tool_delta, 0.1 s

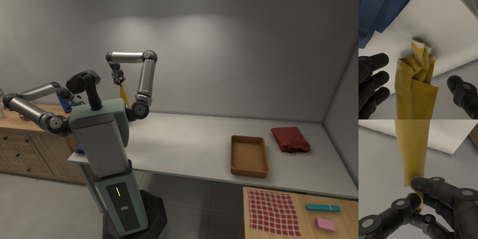R -533 709 1561, -13 88 46, -97 -2 -24, 0, tips 0 -6 144, 23 1 142, 0 11 149, -23 -8 141. L -814 876 1439, 51 84 19, -40 3 92, 69, tips 0 44 145, 23 -42 147, 0 -43 147, -23 -42 146. Base. Camera 1108, -4 58 81, 100 7 0

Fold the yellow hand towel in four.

R491498466501495498500t500519488i500500499m500480492r500500500 L507498493502494506501t500500500i500500500m500500500r500500500 B500500500
